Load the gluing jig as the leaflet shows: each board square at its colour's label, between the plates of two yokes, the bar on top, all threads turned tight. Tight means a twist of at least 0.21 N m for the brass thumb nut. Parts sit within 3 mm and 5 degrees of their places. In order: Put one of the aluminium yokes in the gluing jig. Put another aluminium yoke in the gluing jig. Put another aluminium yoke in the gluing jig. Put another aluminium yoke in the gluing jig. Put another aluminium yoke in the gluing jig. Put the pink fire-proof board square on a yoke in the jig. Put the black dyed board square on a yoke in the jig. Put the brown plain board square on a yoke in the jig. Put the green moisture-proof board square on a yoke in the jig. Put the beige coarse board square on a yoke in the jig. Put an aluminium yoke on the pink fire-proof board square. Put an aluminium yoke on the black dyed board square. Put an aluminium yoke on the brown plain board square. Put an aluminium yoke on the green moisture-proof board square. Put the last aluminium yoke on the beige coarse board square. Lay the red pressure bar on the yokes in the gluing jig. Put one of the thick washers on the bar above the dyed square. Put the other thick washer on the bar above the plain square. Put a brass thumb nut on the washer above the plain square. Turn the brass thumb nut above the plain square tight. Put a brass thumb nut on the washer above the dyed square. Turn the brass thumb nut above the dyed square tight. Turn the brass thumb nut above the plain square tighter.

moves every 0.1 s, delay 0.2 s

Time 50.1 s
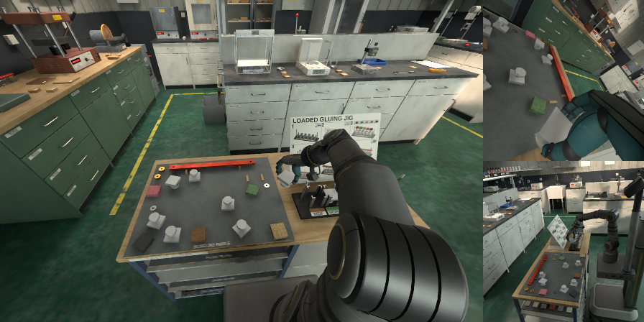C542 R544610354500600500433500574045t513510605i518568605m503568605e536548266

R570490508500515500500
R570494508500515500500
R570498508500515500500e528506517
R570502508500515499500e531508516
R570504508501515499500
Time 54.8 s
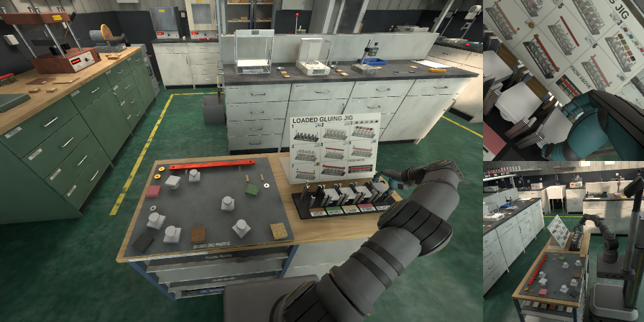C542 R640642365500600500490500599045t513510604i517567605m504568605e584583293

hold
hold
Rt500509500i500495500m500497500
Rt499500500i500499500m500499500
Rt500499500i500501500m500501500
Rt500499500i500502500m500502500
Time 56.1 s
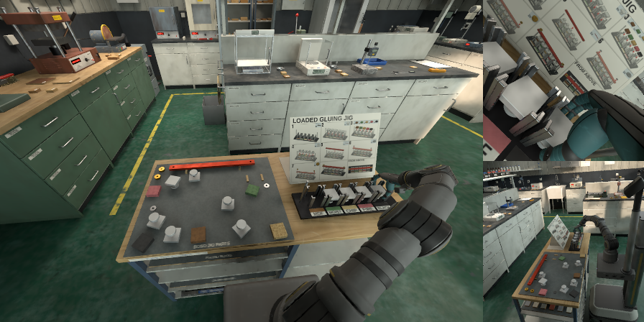C542 R640644365500600500490500599056t513505604i518573605m504574605e585584293

R500483500
R492473501
R478467503
R461469505
R445476508500501500500
R434485510500502500500
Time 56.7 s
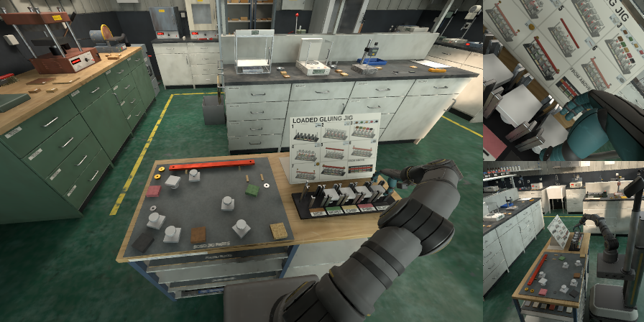C542 R637636366500600500490500599056t512505604i518574605m504574605e580576292

R430491511500503500500
R428494512500503500500
R429495513500504500500
R429495513500504500500
R429496513500504501500
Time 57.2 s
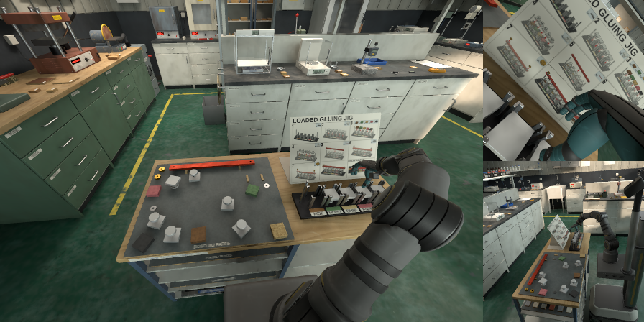C542 R607630371500600501494500600056t513505604i518574605m504574605e564560287

R428496512499503501500
R428497512499504501500
R429497512499504500500
R429497511500504500500
R429498510500504500500
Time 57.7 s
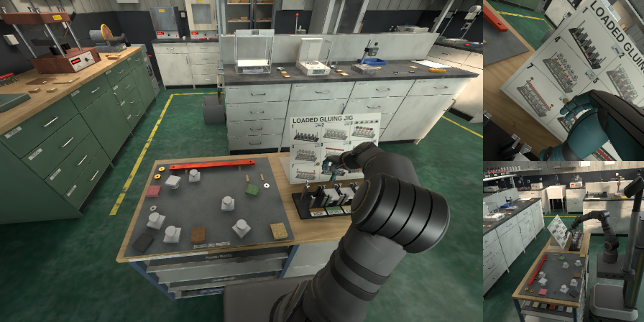C542 R581629375500600500499500600056t513505604i518574605m504574605e550554283

R428498509500504500500
R428498507500504500500
R428498506500504501500
R428498505500505501500
R428499504500505501500
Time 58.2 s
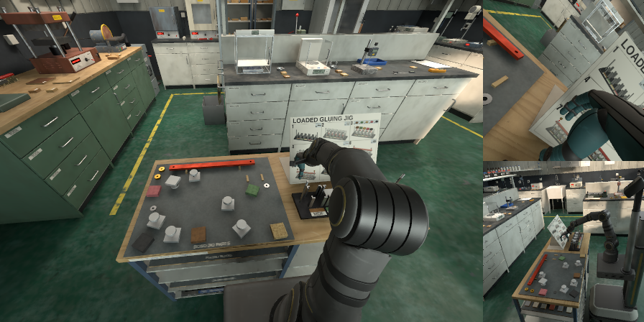C542 R552628379501600500505500600056t513505604i518574605m504574605e540551281

R428499503500505500500
R428499501500505500500
R428500500500505500500
R428501499500504500500
R428500499500504501500
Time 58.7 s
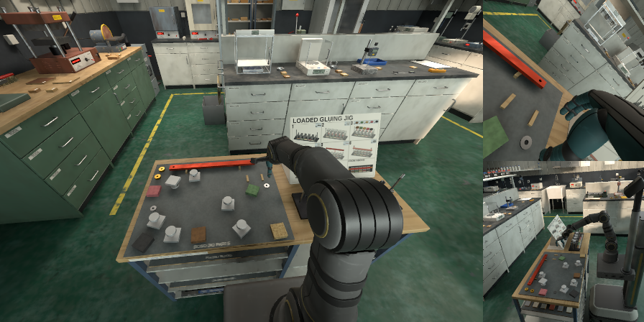C542 R522627380500600500512500599056t513505604i518574605m504574605e532552282

R428501498500504501500
R428501497500504501500
R428502497501504500500
R428502497501504500500
R428503497
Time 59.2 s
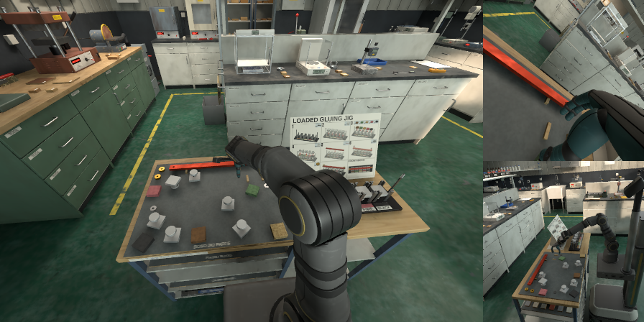C542 R492628379500600499517501598056t513505604i518574605m504574605e523555288

R429504497500503501500
R432505498
R440507499500502500500
R452509500500501500500
R468509500
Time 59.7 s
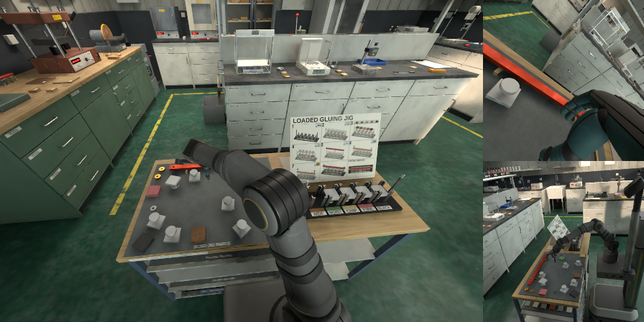C542 R463629378500600500522500598056t513505604i518574605m504574605e509564295

hold
R495502501
hold
hold
hold
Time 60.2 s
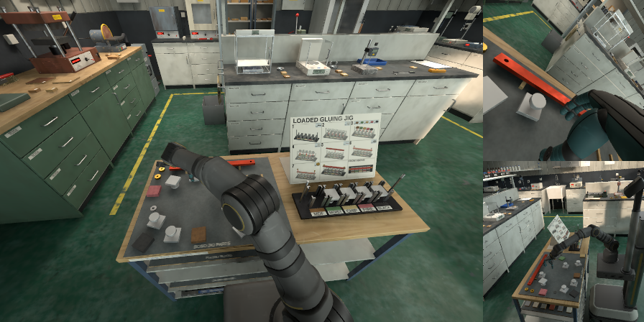C542 R452632378500600500522500597056t513505604i518574605m504574605e504569297

R501499500
hold
hold
R502499500
hold
hold
R501499500
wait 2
B501504500
B505516500
